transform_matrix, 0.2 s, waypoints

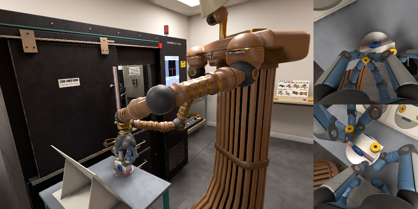R 668 -111 887, 22 68 -70, 52 -69 -50, 14, tips 0 0 179, 35 0 132, 0 34 132, -34 0 132. L 654 -13 943, 0 0 -100, 88 -48 0, 20, tips 0 20 179, 20 0 179, 0 -20 179, -20 0 178. Base. Camera 665 937 1492, -22 -95 -22, -97 23 -5
right matrix: 0.824 0.522 0.220 0.668 0.256 -0.689 0.678 -0.111 0.506 -0.502 -0.702 0.887; gripper: 0.014; thumb: 0.000 0.000 0.179; index: 0.035 0.000 0.132; middle: 0.000 0.034 0.132; ring: -0.034 0.000 0.132
left matrix: 0.476 0.880 0.002 0.654 0.880 -0.476 0.003 -0.013 0.003 0.001 -1.000 0.943; gripper: 0.020; thumb: 0.000 0.020 0.179; index: 0.020 0.000 0.179; middle: 0.000 -0.020 0.179; ring: -0.020 0.000 0.178
base: 0.000 0.000 0.000

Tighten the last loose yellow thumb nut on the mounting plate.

right matrix: 0.825 0.521 0.217 0.667 0.259 -0.691 0.674 -0.110 0.502 -0.500 -0.706 0.882; gripper: 0.013; thumb: 0.000 0.001 0.178; ring: -0.034 0.000 0.133
left matrix: 0.753 0.658 -0.001 0.655 0.658 -0.753 -0.001 -0.013 -0.002 0.000 -1.000 0.943; gripper: 0.006; thumb: 0.000 0.011 0.175; index: 0.007 -0.001 0.173; middle: 0.000 -0.008 0.173; ring: -0.010 -0.001 0.173
